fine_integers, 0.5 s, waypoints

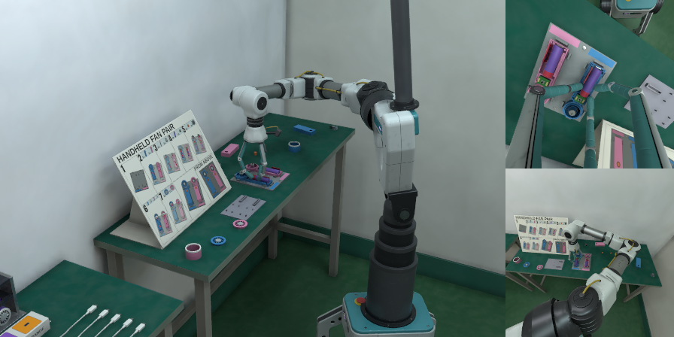R 466 -273 34, -2 2 -100, 51 86 0, 25, tips 0 -23 199, 14 9 198, -14 9 197. Base. Camera 551 1823 1097, -3 -90 -44, -100 3 0
46641,-27254,3359,-8319,-30052,-149,2503,0,-2328,19861,1444,891,19789,-1362,930,19744,0,0,0

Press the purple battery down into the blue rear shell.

46621,-27276,4302,-8321,-30055,-139,3209,0,-2264,19846,1976,1132,19932,-1862,1130,19944,-10,0,0
